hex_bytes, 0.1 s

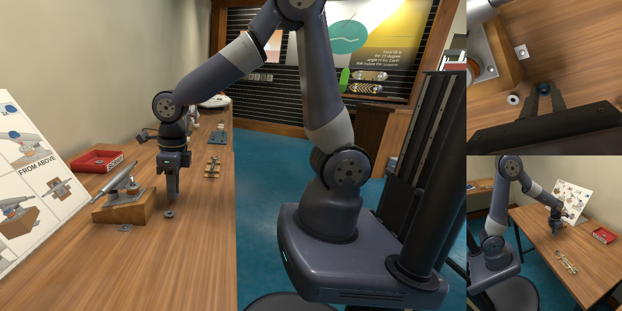R -137 295 529, 0 100 0, 0 0 100, 24. Base. Camera 323, 2 33 94, 100 -7 0

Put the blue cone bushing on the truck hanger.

8037FF73F800800800FFF800800800
